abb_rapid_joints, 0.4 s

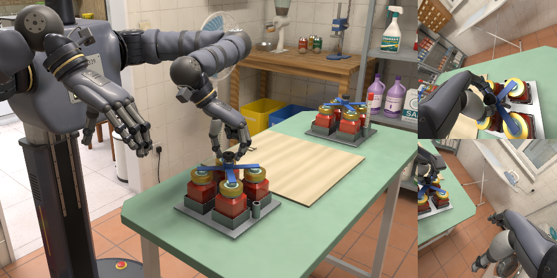R joints 77 59 -48 120 -103 91 -145, 490 -226 287, 1 0 -100, 94 34 0, 96, tips 15 -12 123, 21 106 124, 4 106 125, -13 107 122, -28 104 102. L joints 93 27 -93 111 56 -99 108, 529 81 156, 0 0 -100, -90 -44 0, 28, tips 15 -25 125, 24 -68 126, 6 -67 126, -10 -40 66, -21 -39 59. Torso joints 690. Base. Camera 990 -634 557, -54 74 -39, 81 59 -1
T_ROB_R: MoveAbsJ [77.4,58.8,-48.0,120.2,-103.3,90.7,-144.7], vmax, fine, tool0;
T_ROB_R: g_MoveTo 96.0;
T_ROB_R: Set_thumb [14.9,-12.0,123.1];
T_ROB_R: Set_index [21.1,105.6,124.2];
T_ROB_R: Set_middle [3.9,106.3,125.3];
T_ROB_R: Set_ring [-12.5,106.7,121.6];
T_ROB_R: Set_little [-28.2,104.4,102.2];
T_ROB_L: MoveAbsJ [92.9,27.0,-93.0,110.7,56.4,-99.3,107.6], vmax, fine, tool0;
T_ROB_L: g_MoveTo 27.9;
T_ROB_L: Set_thumb [15.3,-24.8,124.6];
T_ROB_L: Set_index [23.6,-68.4,125.5];
T_ROB_L: Set_middle [6.3,-67.0,125.7];
T_ROB_L: Set_ring [-9.8,-40.3,65.8];
T_ROB_L: Set_little [-21.1,-39.3,59.2];
Set_torso [689.5];
Set_base [0.0,0.0,0.0];

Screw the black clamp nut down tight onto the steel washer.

T_ROB_R: MoveAbsJ [77.4,58.9,-47.9,120.2,-103.2,90.6,-144.8], vmax, fine, tool0;
T_ROB_L: MoveAbsJ [92.6,25.1,-92.7,109.1,57.4,-102.5,111.2], vmax, fine, tool0;
T_ROB_L: g_MoveTo 22.5;
T_ROB_L: Set_thumb [14.6,-25.8,124.7];
T_ROB_L: Set_index [23.6,-61.7,125.5];
T_ROB_L: Set_middle [6.3,-62.8,125.5];
T_ROB_L: Set_ring [-9.8,-40.4,65.8];
T_ROB_L: Set_little [-20.9,-39.2,59.2];
Set_base [0.1,0.0,0.0];
